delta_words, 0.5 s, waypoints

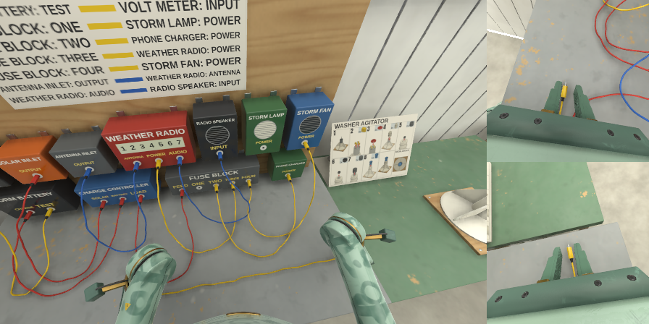R 342 598 196, 57 81 10, 17 0 -99, 23. L -303 601 84, -57 82 -10, -18 0 98, 23. Base. Head 0 47. Camera 1478, 0 74 68, 100 0 0

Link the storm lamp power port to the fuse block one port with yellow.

R left 1 down 64 tipaway 0 L right 2 down 62 tipaway 0 B500500500
